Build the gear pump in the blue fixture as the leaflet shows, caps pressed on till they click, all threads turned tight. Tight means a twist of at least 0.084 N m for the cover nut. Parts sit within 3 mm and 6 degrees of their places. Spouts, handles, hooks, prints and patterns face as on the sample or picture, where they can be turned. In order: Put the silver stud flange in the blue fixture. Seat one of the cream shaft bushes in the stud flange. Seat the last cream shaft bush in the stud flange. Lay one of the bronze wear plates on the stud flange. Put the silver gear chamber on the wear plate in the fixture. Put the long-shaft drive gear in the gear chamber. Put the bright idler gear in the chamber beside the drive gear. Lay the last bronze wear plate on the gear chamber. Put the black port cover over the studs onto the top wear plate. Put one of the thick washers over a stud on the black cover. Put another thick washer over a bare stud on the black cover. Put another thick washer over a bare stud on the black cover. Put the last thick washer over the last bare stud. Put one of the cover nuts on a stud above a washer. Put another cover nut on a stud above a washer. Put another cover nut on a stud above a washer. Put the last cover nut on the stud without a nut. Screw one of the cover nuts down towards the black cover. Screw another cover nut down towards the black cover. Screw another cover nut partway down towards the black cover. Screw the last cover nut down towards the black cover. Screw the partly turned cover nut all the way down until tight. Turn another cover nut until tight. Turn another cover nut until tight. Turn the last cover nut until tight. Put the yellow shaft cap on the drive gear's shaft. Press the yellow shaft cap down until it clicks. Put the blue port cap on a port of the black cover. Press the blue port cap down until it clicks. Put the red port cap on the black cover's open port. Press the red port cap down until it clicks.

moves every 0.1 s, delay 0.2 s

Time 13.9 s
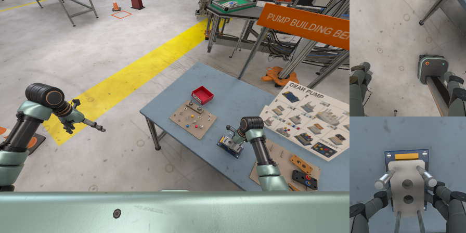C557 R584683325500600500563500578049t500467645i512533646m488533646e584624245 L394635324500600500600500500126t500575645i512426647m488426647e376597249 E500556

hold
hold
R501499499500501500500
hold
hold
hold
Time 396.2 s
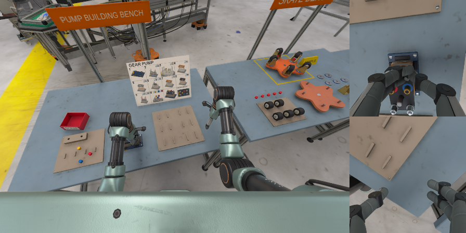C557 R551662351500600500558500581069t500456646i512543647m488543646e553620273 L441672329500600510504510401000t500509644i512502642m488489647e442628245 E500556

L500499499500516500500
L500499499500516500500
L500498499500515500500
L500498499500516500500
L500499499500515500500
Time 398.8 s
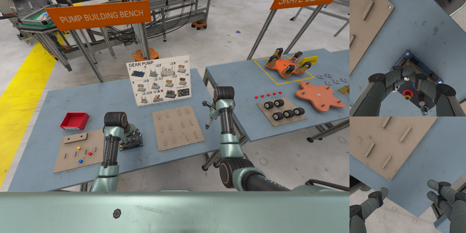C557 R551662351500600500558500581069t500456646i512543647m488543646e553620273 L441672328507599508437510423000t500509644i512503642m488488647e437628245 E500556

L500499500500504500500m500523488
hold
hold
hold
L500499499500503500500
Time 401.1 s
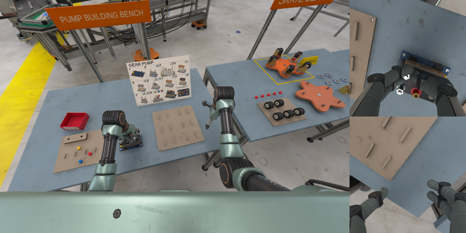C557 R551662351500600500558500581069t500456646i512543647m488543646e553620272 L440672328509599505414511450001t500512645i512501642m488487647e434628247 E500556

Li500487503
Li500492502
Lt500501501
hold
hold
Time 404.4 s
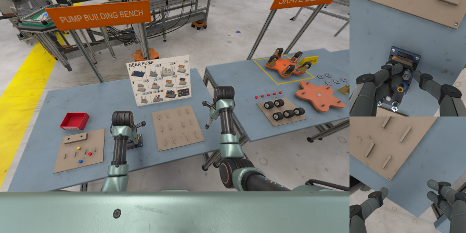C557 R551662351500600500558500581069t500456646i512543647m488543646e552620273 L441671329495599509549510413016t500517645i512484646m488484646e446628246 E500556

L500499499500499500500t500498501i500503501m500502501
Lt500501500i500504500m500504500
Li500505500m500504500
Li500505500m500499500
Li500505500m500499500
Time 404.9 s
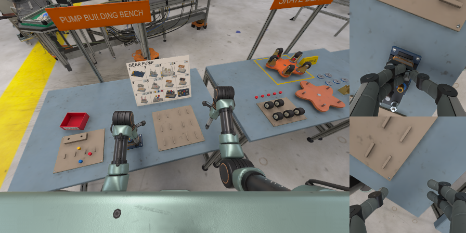C557 R551662351500600500558500581069t500456646i512543647m488543646e552620273 L441672330495600508551510415007t500513645i512491647m488488647e446628246 E500556

Lt500495498i500503498m500505498
Lt500490496i500506497m500510497
Lt500490496i500505497
Lm500509497
Lm500510496
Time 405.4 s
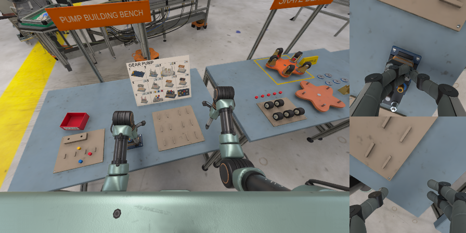C557 R551662351500600500558500581069t500456646i512543647m488543646e552620273 L442672330495600508551510415000t500511644i512498644m488488647e446628246 E500556

Lt500492497i500502499
Lt500491497m500511496
Lt500491496i500502499
Lt500490496i500503499m500512496
Lm500513495
Lt500489496i500503499
Lt500489495i500503499
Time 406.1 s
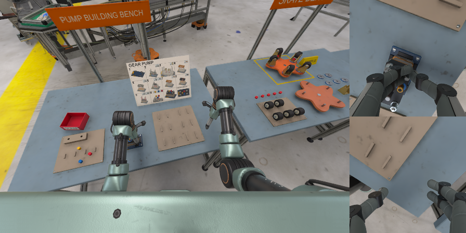C557 R551662351500600500558500581069t500456646i512543647m488543646e552620273 L442672330495600508551510415000t500510644i512500643m488489647e446628246 E500556

Lt500488494i500504498m500514494
Lt500487494m500515494
Li500505498
Lt500487494m500516493
hold
Lt500486493i500505497m500517493
Lt500485493
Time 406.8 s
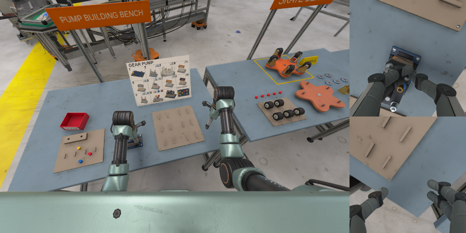C557 R551662351500600500558500581069t500456646i512543647m488543646e552620273 L442672330495600508551510415000t500509645i512502643m488489647e446628246 E500556

Li500505497
Li500505497m500518492
Lt500484492i500506497
L500499499500504500500m500519492
L500499499500508500500t500483491m500519491
L500499499500511500500i500507496m500520491
L500499499500511500500t500482491
L500499499500512500500t500481490i500508496m500521490
L500499499500511500500
L500499499501509500500
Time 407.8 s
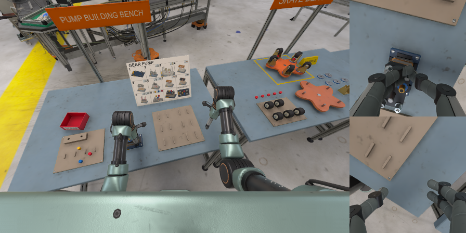C557 R551662351500600500558500581069t500456646i512543647m488543646e552620273 L442672330496600509536510407000t500509644i512503643m488489647e445628246 E500556

L500499499501506500500
L500499499500505500500
L500499499500504500500
L500499499500504500500
L500499499500504500500
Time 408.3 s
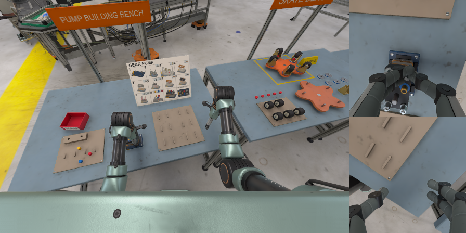C557 R551662351500600500558500581069t500456646i512543647m488543646e553620273 L442672329497599510525510404000t500509644i512503643m488489647e445628245 E500556

L500499499500499500500
hold
hold
hold
hold
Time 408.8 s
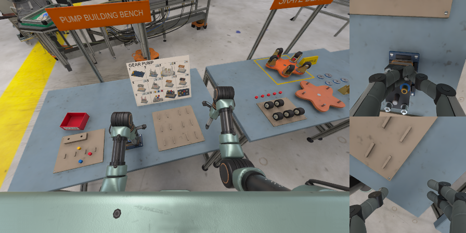C557 R551662351500600500558500581069t500456646i512543647m488543646e552620273 L442672329497599510525510404000t500509644i512503643m488489647e444628245 E500556

L500499499500502500500t500480489i500508495m500523489
L500499499500506500500
L500499499500510499500
L500499499500511499500
L500499499500512500500
L500499499500512500500
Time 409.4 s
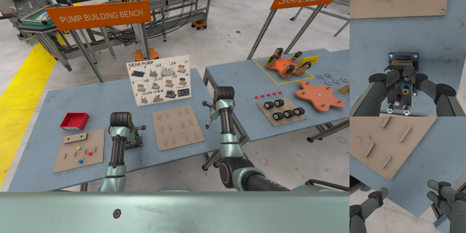C557 R551662351500600500558500581069t500456646i512543647m488543646e553620273 L442672329499599510513510401000t500509644i512503642m488489647e443628245 E500556

L500499499500512500500
L500499499500511500500
L500499499500509500500
L500499499500505500500
hold
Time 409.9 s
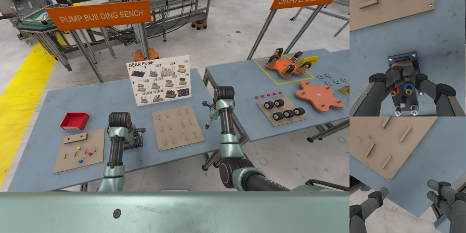C557 R551662351500600500558500581069t500456646i512543647m488543646e553620273 L442672329501600510496510401000t500509644i512503642m488489647e442628245 E500556

hold
L501499499500503500500
L500499499500507500500
L500499499500510500500
L500499499500511500500
L501499499500511500500
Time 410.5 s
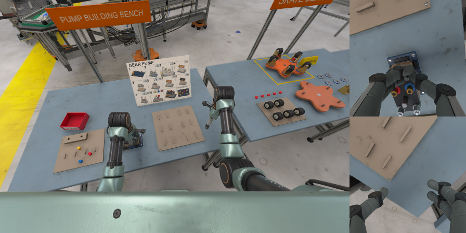C557 R551662351500600500558500581069t500456646i512543647m488543646e553620273 L441672329501600510489510401000t500509644i512503642m488489647e441628245 E500556

L501499499500508500500
L501499500500505500500
L502499500500504500500
L502499500500504500500
L502499499501504499500
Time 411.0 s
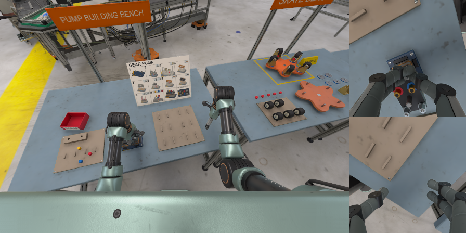C557 R552662351500600500558500581069t500456646i512543647m488543646e553620273 L441672329502600509475510404000t500509644i512503642m488489647e441628245 E500556

L502499499500506499500
L502499499500509500500
L502499499500509500500
hold
L503499499
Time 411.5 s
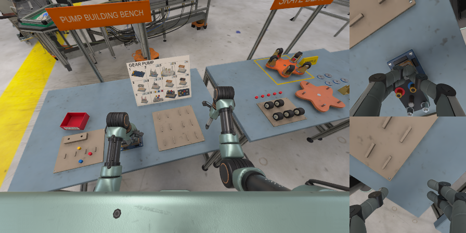C557 R552662351500600500558500581069t500456646i512543647m488543646e553620273 L441672329503600509465510407000t500509644i512503642m488489647e440628245 E500556

hold
Lt500481490m500523488
L501499499500500500500
hold
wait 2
L501499499
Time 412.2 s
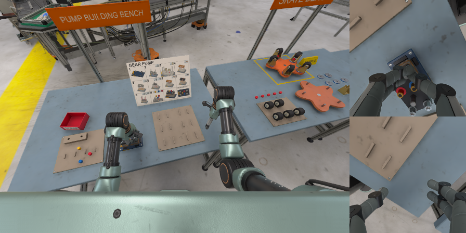C557 R552662351500600500558500581069t500456646i512543647m488543646e553620273 L440672329503599510463510408000t500509644i512503642m488490647e439628244 E500556

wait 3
Lt500482490
Lt500483490i500507495
Lt500482490
Lt500483490i500506495
Lt500485492i500506497m500520490
L502499499t500495497i500501499m500509496
L503498499t500502500i500498500m500499500
L504498499t500504500i500497500m500498500
Lt500504500i500496500m500497500
Lt500504500i500495501m500496500
Lt500506500i500487502m500495499
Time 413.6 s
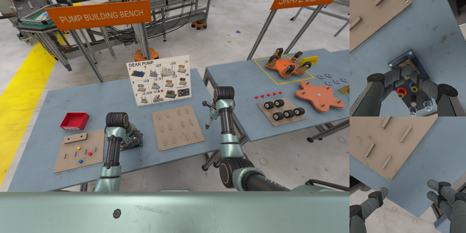C557 R552662351500600500558500581069t500456646i512543647m488543646e553620272 L441672329504599510463510408003t500513644i512500642m488487647e440628244 E500556

Li500486503m500495499
Lt500502501i500488504m500497500
Li500493503m500499500
Lt500500501i500496502m500501500
hold
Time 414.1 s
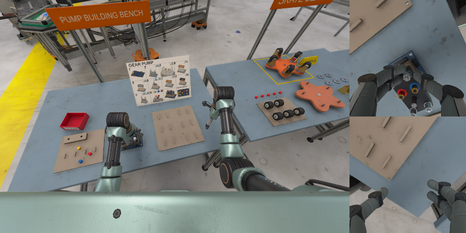C557 R551662351500600500558500581069t500456646i512543647m488543646e552620273 L441671328504599509463510408018t500519645i512486646m488482647e440628245 E500556

Li500499500
hold
L500498499
L500496499
L500494499
L500493499
L500493499
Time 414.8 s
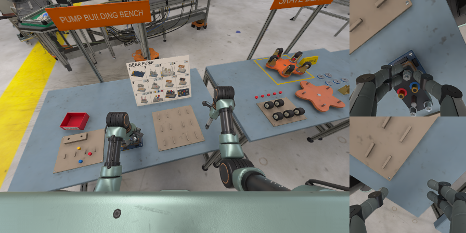C557 R551662351500600500558500581069t500456646i512543647m488543646e553620273 L441670329503599510463510408018t500519645i512483647m488483646e440628245 E500556

L500495499
hold
hold
L499494499
L497490498500497500500
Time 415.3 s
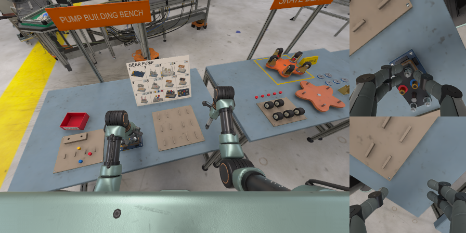C557 R551662351500600500558500581069t500456646i512543647m488543646e553620273 L441669329503599509463510408018t500519645i512483647m488483646e440628245 E500556

L494491498500486500500
L491495497500473499500
L488498497500461499500
L484499496500453500500
L482500496500450500500
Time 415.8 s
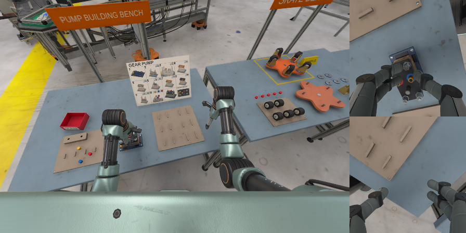C557 R551662351500600500558500581069t500456646i512543647m488543646e553620273 L437666328500599510504510401018t500519645i512483647m488483646e437628245 E500556

L482500496500448500500
L482500497500449500500
L482499497500448500500
L482500497500448500500
L484502497500450500500
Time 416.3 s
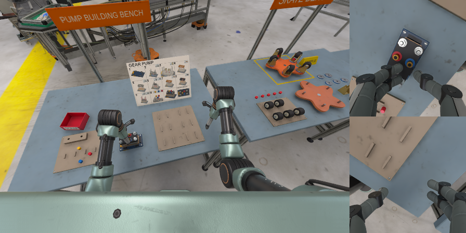C557 R551662351500600500558500581069t500456646i512543647m488543646e553620273 L428666327493600507575510435018t500519645i512483647m488483646e431628245 E500556

L486505497500458500500
L489507498500467500500
L493510498500481500500
L497511498
L499507498
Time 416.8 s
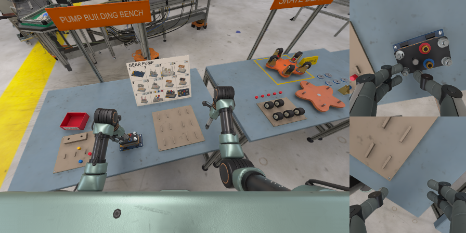C557 R552662351500600500558500581069t500456646i512543647m488543646e553620273 L422670325491600500599510494018t500519645i512483647m488483646e425627247 E500556

L500502499
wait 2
L499500500500499500500t500498500i500501500m500501500
L499500501500497500500t500493497i500505498m500505498
L499500501t500495500i500505500m500505500
hold
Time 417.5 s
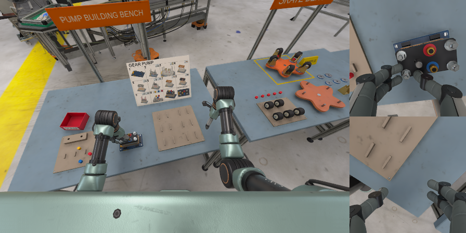C557 R551662351500600500558500581069t500456646i512543647m488543646e553620273 L421671326490600500599510495017t500518645i512484647m488483646e425627247 E500556

Lt500498501i500503501m500503501
Lt500496500i500504500m500498500
Lt500496500i500505500m500498500
Lt500501500i500505500
Li500505500
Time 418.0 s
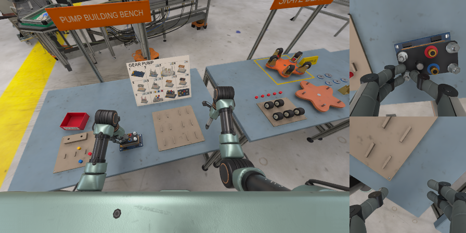C557 R551662351500600500558500581069t500456646i512543647m488543646e553620273 L421672326490600500599510497006t500512645i512490647m488487647e425627247 E500556

Lt500495499i500503499m500504499
Lt500486494i500508495m500511496
Lt500501500i500502500m500503500
Lt500496498i500503499m500505498
Lt500488494i500508497m500512495
